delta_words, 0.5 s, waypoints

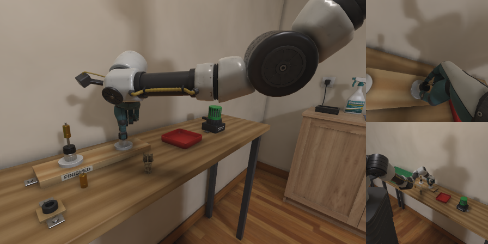R -183 202 528, -1 100 -1, -39 0 92, 13, tips 15 27 124, 15 66 126, 6 43 74, -10 40 66, -21 39 60. Base. Camera 1068, 1 28 96, 100 -4 0

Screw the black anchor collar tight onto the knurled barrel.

R right 0 close 13t501509498i502490497m500500495r500500495l500500497 B500500500
